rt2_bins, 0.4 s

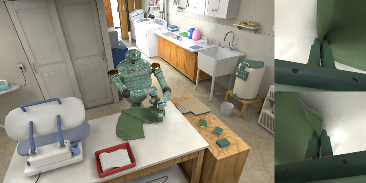R 355 140 25, 17 2 -98, -40 91 -6, 5. L 555 114 16, -5 -11 -99, -96 29 2, 4. Base. Camera 1822 -317 1162, -85 16 -51, 23 97 -8

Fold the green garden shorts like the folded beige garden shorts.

0 135 115 167 143 111 136 254 129 125 144 114 104 105 253 128 128 128
